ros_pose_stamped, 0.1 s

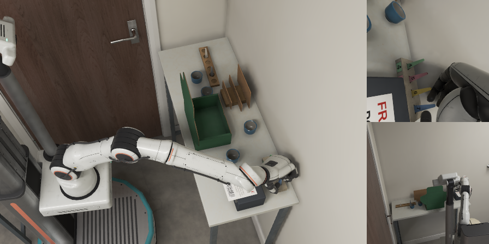R 880 -159 49, 39 -20 -90, 65 75 11, 11, tips 24 44 155, 25 90 157, 9 62 103, -14 57 94, -31 56 83. Base. Camera 470 -794 1541, 3 55 -84, 99 -12 -4
pose: {position: {x: 0.8798, y: -0.1587, z: 0.0492}, orientation: {x: 0.350, y: 0.909, z: -0.025, w: 0.227}}
gripper: {position: 0.0107}
thumb: {thumb_x: 0.0242, thumb_y: 0.0439, thumb_z: 0.1545}
index: {index_x: 0.0246, index_y: 0.0896, index_z: 0.1568}
middle: {middle_x: 0.0091, middle_y: 0.0622, middle_z: 0.1031}
ring: {ring_x: -0.0142, ring_y: 0.0567, ring_z: 0.0936}
little: {little_x: -0.0308, little_y: 0.0565, little_z: 0.0828}
base: {forward: 0.0000, left: 0.0000, turn_left: 0.000}

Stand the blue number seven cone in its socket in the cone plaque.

pose: {position: {x: 0.8794, y: -0.1586, z: 0.0670}, orientation: {x: 0.350, y: 0.908, z: -0.025, w: 0.227}}
gripper: {position: 0.0108}
thumb: {thumb_x: 0.0244, thumb_y: 0.0439, thumb_z: 0.1546}
index: {index_x: 0.0251, index_y: 0.0896, index_z: 0.1562}
middle: {middle_x: 0.0091, middle_y: 0.0624, middle_z: 0.1044}
ring: {ring_x: -0.0143, ring_y: 0.0570, ring_z: 0.0931}
little: {little_x: -0.0298, little_y: 0.0555, little_z: 0.0843}
base: {forward: 0.0001, left: 0.0000, turn_left: 0.000}
